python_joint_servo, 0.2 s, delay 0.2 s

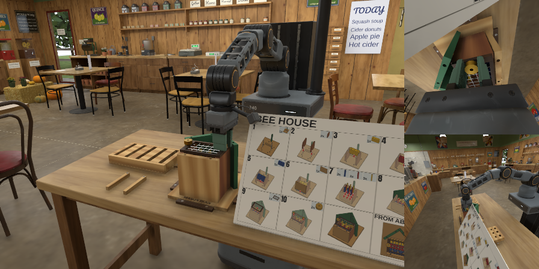R joints -6 66 46 0 68 -86, 682 69 173, 0 0 -100, 100 4 0, 25. Torso joints 578. Base. Camera 1347 435 468, -79 -52 -33, -54 84 -3
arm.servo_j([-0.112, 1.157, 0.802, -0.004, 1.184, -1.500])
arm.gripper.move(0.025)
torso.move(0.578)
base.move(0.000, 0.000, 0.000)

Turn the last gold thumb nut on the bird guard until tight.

arm.servo_j([-0.111, 1.163, 0.789, -0.003, 1.192, -0.912])
arm.gripper.move(0.040)
